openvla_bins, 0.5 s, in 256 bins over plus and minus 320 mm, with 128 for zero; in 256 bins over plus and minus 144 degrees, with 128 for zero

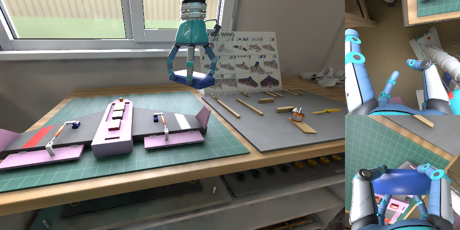R 49 -108 397, 2 87 49, -14 49 -86, 81, tips 0 -49 123, 48 0 123, 0 46 123, -45 0 123. L -392 23 37, 0 89 46, 65 -35 67, 26, tips 0 20 123, 96 0 108, 0 -19 123, -93 0 111. Base. Head -36 28. Camera 234, 0 -89 -46

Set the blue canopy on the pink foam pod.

72 129 128 128 141 134 134 128 128 128 128 128 128 128 128 128 128 128 128 128 128 128 128 128 128 52 128 128 128 128 128 128 128 128 128 128 128 128 128 128 128 128 128
